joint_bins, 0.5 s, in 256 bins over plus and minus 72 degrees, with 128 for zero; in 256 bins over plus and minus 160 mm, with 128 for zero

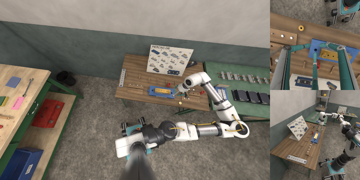R joints 84 108 -71 117 -84 94 142, 316 -484 91, 0 0 -100, 65 76 0, 37, tips 0 -25 199, 22 13 200, -21 12 199. Torso joints 259. Base. Camera 134 -25 938, 36 -9 -93, -26 -97 -1

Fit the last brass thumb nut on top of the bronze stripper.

131 149 110 130 124 115 85 53 128 128 128 128 128 128 128 128 128 128 128 128 128
